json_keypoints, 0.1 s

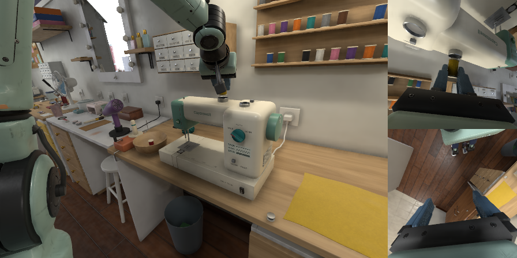R 270 -170 493, 0 0 -100, 0 100 0, 94. L 347 554 326, 32 70 -64, -91 41 0, 25. Camera 183 -5 422, 10 92 -39, 99 -14 -9
{"right": {"points": [269.8, -170.1, 612.7, 269.9, -227.3, 492.8, 270.0, -113.3, 492.6]}, "left": {"points": [308.6, 470.3, 402.7, 326.3, 563.1, 325.4, 366.9, 544.8, 325.6]}}

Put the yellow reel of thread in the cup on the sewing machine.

{"right": {"points": [269.7, -170.1, 612.7, 269.8, -227.3, 492.8, 269.9, -113.3, 492.6]}, "left": {"points": [308.4, 472.5, 398.7, 337.3, 560.3, 321.5, 355.5, 552.1, 321.6]}}
